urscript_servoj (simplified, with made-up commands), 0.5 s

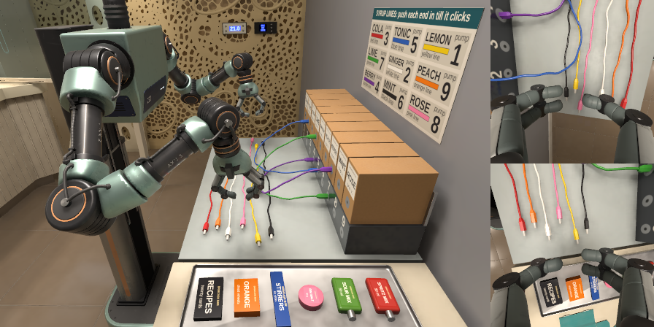R joints 4 49 130 60 -105 37, 409 -310 167, 17 16 -97, 98 -7 16, 24, tips 0 -22 129, 12 20 131, -12 20 131. L joints 8 44 125 57 -108 28, 433 314 168, 18 -15 -97, -98 0 -18, 25, tips 0 22 129, 12 -20 130, -12 -20 131. Torso joints 722. Base. Camera 448 -917 592, -4 88 -47, 100 3 -3
right: servoj([0.0641, 0.8523, 2.2627, 1.0536, -1.8281, 0.6407])
right: rq_move(206)
right: set_thumb([0.000, -0.022, 0.129])
right: set_index([0.012, 0.020, 0.131])
right: set_middle([-0.012, 0.020, 0.131])
left: servoj([0.1401, 0.7624, 2.1785, 0.9889, -1.8879, 0.4877])
left: rq_move(204)
left: set_thumb([0.000, 0.022, 0.129])
left: set_index([0.012, -0.020, 0.130])
left: set_middle([-0.012, -0.020, 0.131])
set_torso([0.722])
set_base([0.000, 0.000, 0.0000])

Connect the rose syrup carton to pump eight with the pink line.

right: servoj([0.0559, 0.8726, 2.2582, 1.0677, -1.8061, 0.6413])
right: rq_move(205)
left: servoj([0.1467, 0.7453, 2.1822, 0.9751, -1.9052, 0.4860])
left: set_index([0.012, -0.021, 0.130])
set_base([-0.002, 0.084, -0.0015])
